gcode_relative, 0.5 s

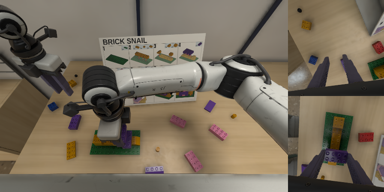R 292 82 83, -1 0 -100, 100 0 -1, 62. L 449 320 128, 1 0 -100, -24 -97 0, 39. Base. Head 0 54. Camera 143 0 521, 58 0 -81, 0 -100 0

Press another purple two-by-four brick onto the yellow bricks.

T1 G91 G1 X-6.8 Y15.8 Z-5.4 A0.0 B0.0 C0.0 S52.6
T2 G91 G1 X0.0 Y0.0 Z0.0 A0.0 B0.0 C0.0 S39.9
